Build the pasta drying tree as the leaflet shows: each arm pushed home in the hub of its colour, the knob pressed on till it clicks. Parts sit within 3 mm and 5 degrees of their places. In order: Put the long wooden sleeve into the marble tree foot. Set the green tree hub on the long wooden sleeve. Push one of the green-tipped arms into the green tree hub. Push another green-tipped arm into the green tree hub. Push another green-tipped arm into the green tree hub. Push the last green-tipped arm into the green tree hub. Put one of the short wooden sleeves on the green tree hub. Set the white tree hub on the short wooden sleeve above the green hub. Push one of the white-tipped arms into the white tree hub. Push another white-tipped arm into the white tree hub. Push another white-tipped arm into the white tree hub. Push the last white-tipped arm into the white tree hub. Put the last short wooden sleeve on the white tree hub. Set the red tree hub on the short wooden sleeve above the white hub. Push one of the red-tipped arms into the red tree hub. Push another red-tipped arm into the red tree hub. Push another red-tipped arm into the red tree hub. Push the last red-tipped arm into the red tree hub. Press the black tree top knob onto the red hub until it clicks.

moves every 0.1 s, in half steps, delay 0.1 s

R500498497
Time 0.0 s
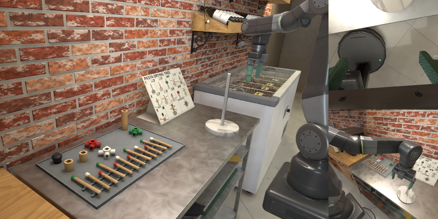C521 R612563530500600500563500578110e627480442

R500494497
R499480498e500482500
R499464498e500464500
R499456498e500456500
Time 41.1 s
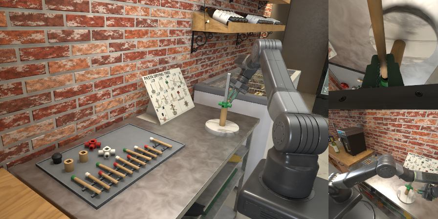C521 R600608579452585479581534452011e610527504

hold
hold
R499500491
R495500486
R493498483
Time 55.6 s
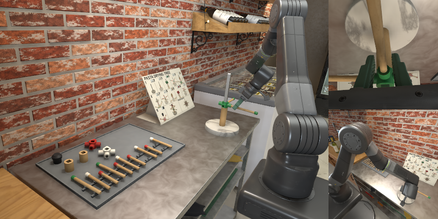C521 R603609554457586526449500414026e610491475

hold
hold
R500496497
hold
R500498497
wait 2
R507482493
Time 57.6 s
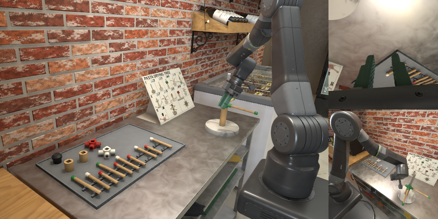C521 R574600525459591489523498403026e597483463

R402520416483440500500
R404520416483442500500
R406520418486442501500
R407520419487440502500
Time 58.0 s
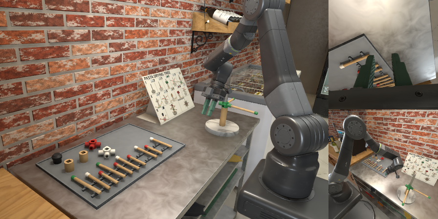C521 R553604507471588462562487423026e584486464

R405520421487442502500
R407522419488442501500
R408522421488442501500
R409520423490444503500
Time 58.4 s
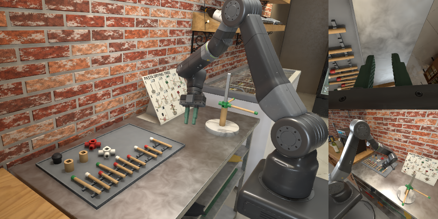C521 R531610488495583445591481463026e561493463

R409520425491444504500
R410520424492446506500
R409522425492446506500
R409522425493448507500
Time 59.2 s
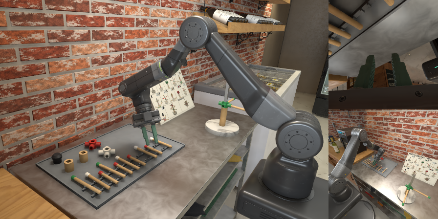C521 R493619459531579447592489538026e530509448

R409528433497452512500
R415528438497456512500
R427528444498460511500
R443526455499466508500
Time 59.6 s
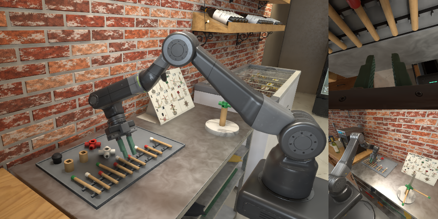C521 R474625445542581459574497568026e517520435

R456524467499472506500
R471518481501482504500
R485510489500490503500
R496504495500494503500
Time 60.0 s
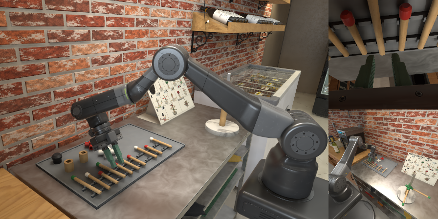C521 R465630438546582466560499580026e510530428

hold
R503498500
hold
hold
hold
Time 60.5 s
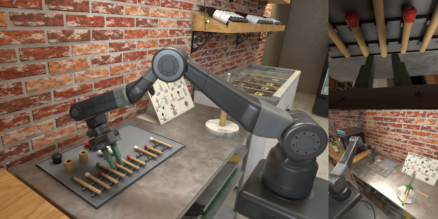C521 R464631438546583467559500581026e509530427

R504498502
hold
R504498502
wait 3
R503518500
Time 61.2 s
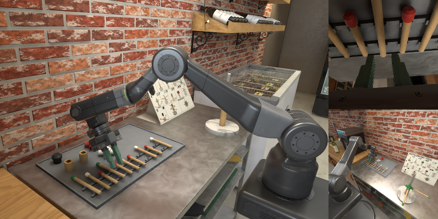C521 R465631438546583467559500581026e509530427

R501538502
R501546502
R503540500
R503524500
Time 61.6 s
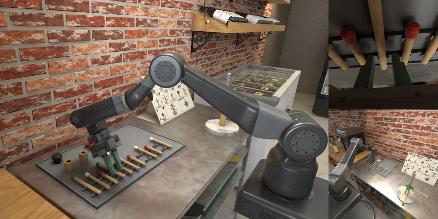C521 R465639439546583467559500581026e507536428

hold
R503498500
R503498500500500500474
hold
hold
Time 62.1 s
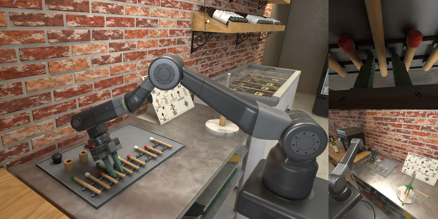C521 R465641439546583467559500581026e507537428

hold
hold
hold
R503496500
R503484500
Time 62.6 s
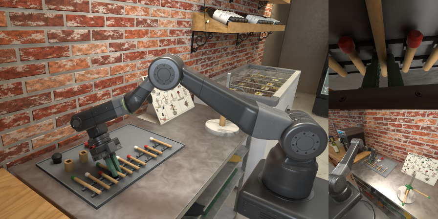C521 R465641439546583467559500581011e507537428

R503470500
R503460500
R503458500
R502466499
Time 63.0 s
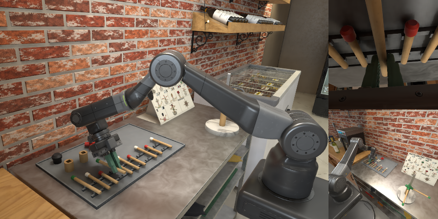C521 R465635439546583467559500581011e508533427

R502478499
R503490500
hold
hold
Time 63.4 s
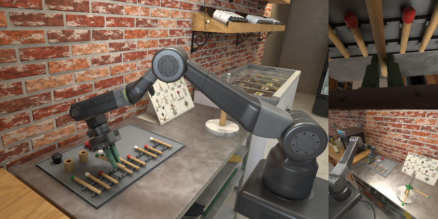C521 R464631438546583467559500581011e509531427

hold
R514490512499498498500
R527480530497494500500
R546474556495494496500
R561472574494494495500
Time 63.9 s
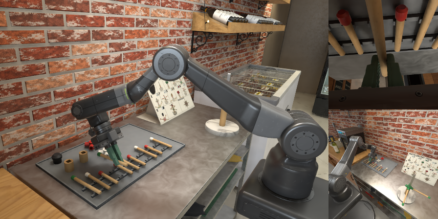C521 R467629441547582467557500582011e510529429

R572474589494494492500
R577476595494494492500
R581480597493498493500
R581482597493500493500
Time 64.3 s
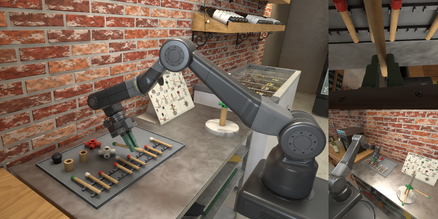C521 R483623462553577465554502584011e517524443

R581482597494500495500
R578484597495500496500
R579484598496502498500
R579484598497502500500
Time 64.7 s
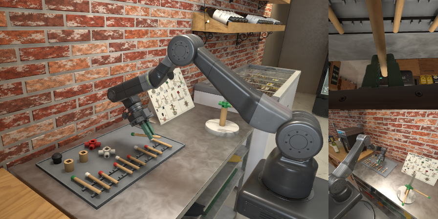C521 R500620483555574461554504584011e525523457

R578484597497502502500
R577486595498502501500
R579486596500502503500
R578488594501502504500
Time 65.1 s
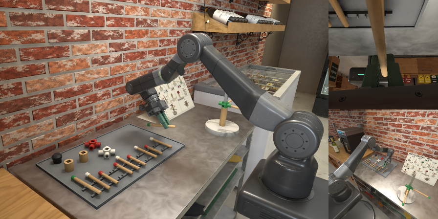C521 R514617502553574458556507583011e532523467

R578486597502502506500
R576486598505502506500
R578486597507502507500
R577488595509500509500
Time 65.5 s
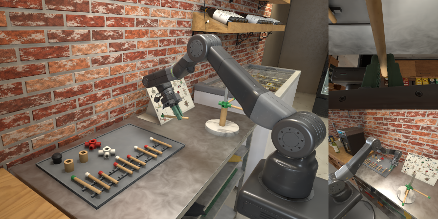C521 R533614526548577458557508581011e545524481

R577488595509500509500
R579486596510498507500
R581486594512498506500
R580486593513496508500
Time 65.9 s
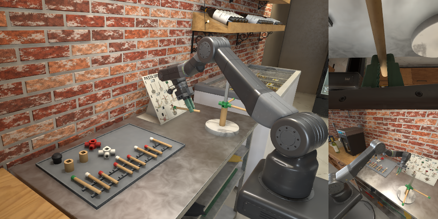C521 R549612547543582463557507582011e556527491

R579488588515494507500
R578488580512494503500
R569490561510494500500
R556490543506494498500
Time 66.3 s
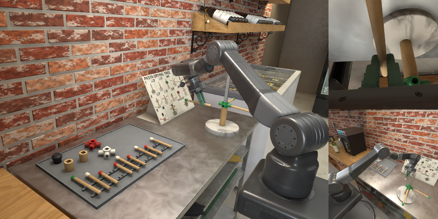C521 R564609564541586471554503584011e563530496

R540492525
R525496511502496499500
R512496503
hold
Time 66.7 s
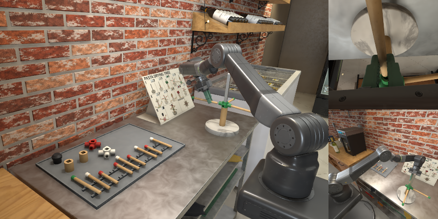C521 R574608571543587475551500586011e568532499

hold
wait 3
R498498494
hold
R498498494
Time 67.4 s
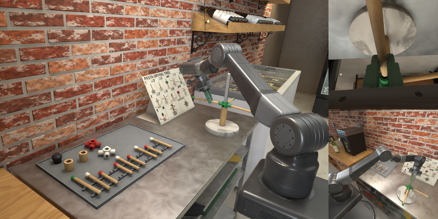C521 R574608571543587475551500586011e568532499

hold
hold
R508498494
R513498491
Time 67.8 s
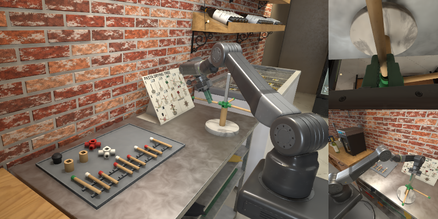C521 R574608571543587475551500586011e568532499

R515498489
R515496489500500500500
R516498488
R516498488
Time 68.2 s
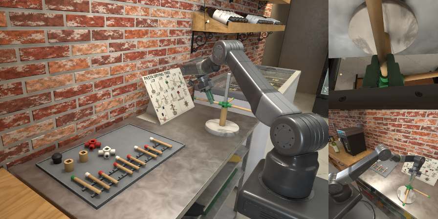C521 R577608569543587475551500586011e569529498

R513498491
R509496491
R504498495
hold
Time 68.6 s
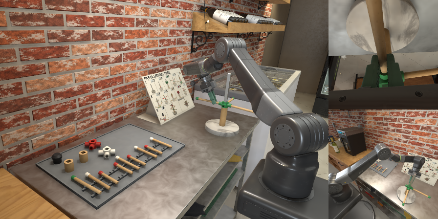C521 R579608568543587475551500586011e571526497

R502498496
hold
R502498496500500500515
hold
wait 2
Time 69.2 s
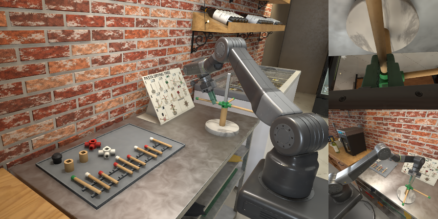C521 R579608568543587475551500586011e571526497

hold
hold
hold
hold
R491480501
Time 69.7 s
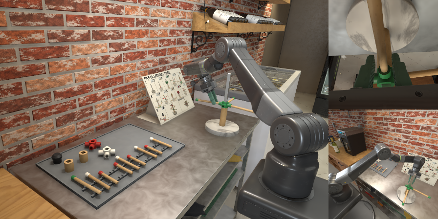C521 R580608568543587475551500586026e571526498

R484464505
R480460502502502496500
R476464495503502493500
R462466471505504486500
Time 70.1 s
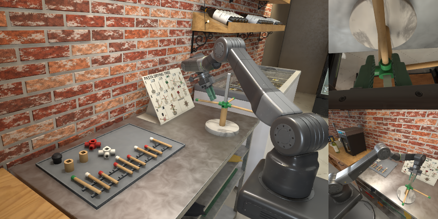C521 R575601569545586475551498586026e568526496

R444466447503506480500
R427478420499506481500
R419492406495506484500
R417502399492504486500
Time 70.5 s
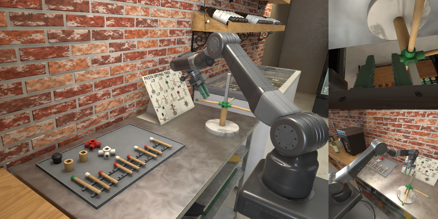C521 R563597556554580474554491584026e561521490

R418508397490504490500
R418514397490502493500
R418514397490500493500
R418516397493500493500
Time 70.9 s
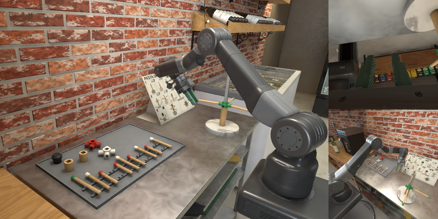C521 R543600532560573468554492584026e548517478

R418518397494498495500
R419518398495498496500
R419520398495498496500
R420520400496498498500
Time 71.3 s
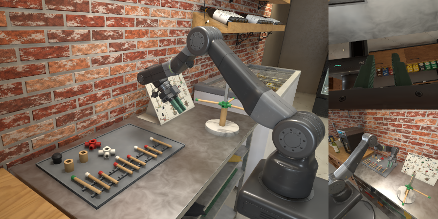C521 R525604510564569466552493585026e537517467

R422522399499498498500
R422520399500496500500
R419522398501496502500
R420522400502498503500
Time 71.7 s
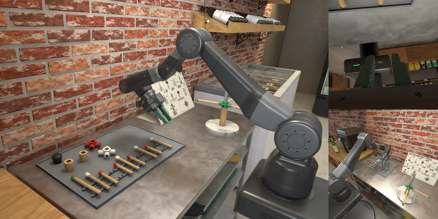C521 R508609489565569468550493586026e527518454

R420522400502498506500
R420522400503498508500
R420522400504498509500
R420522400504500509500
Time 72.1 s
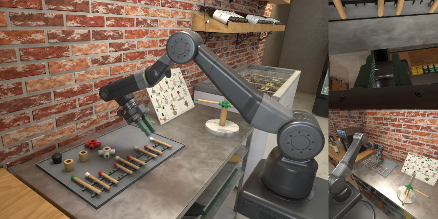C521 R490614467563572471548492587026e519521441

R420522400505500511500
R419524403505502514500
R420526400503502515500
R420526400503504515500
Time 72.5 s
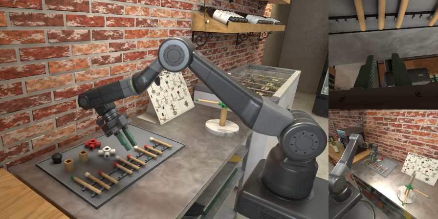C521 R475619448557578474549493587026e514524431

R420526400502506516500
R422528406502508516500
R427530412502508516500
R440530427501510514500
